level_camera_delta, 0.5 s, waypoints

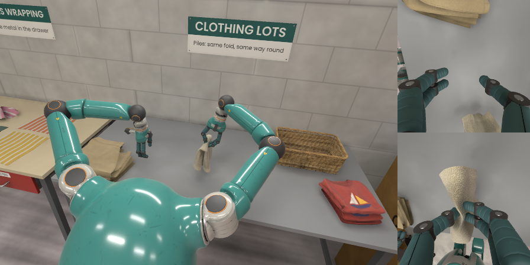R 78 646 963, -27 96 5, 93 27 -25, 3, tips 0 -14 146, 12 6 146, -12 7 146. L -225 671 923, 6 97 25, 22 -25 94, 54, tips 0 36 145, 12 -35 147, -12 -35 147. Base. Camera 828, 2 52 85, 100 -4 0

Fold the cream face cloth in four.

R508528498505500511497t500527485i500481490m500481491 L500500500500500500499t500500500i500500500m500500500 B500500500
